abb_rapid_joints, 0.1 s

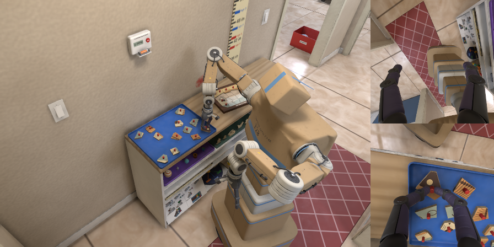R joints -42 122 25 139 -58 -4 128, 262 -393 48, 0 0 -100, 87 50 0, 6, tips 0 -12 145, 0 11 146. L joints 119 25 -97 112 -83 22 -93, 369 163 182, 1 0 -100, 0 -100 0, 126, tips 0 75 146, 0 -74 147. Torso joints 416. Base. Camera 787 724 1286, -23 -67 -70, -95 31 1
T_ROB_R: MoveAbsJ [-42.3,122.5,25.3,139.1,-58.1,-3.7,127.6], vmax, fine, tool0;
T_ROB_R: g_MoveTo 6.5;
T_ROB_R: Set_thumb [0.0,-12.3,145.4];
T_ROB_R: Set_index [0.0,10.8,146.2];
T_ROB_L: MoveAbsJ [118.7,25.0,-97.4,112.1,-83.4,22.1,-93.1], vmax, fine, tool0;
T_ROB_L: g_MoveTo 126.1;
T_ROB_L: Set_thumb [0.0,74.5,146.0];
T_ROB_L: Set_index [0.0,-74.0,146.6];
Set_torso [415.8];
Set_base [0.0,0.0,0.0];

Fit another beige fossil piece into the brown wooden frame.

T_ROB_R: MoveAbsJ [-40.5,121.7,24.9,139.5,-59.1,-2.7,127.3], vmax, fine, tool0;
T_ROB_R: g_MoveTo 0.0;
T_ROB_R: Set_thumb [0.0,-3.3,141.9];
T_ROB_R: Set_index [0.0,-4.2,139.3];
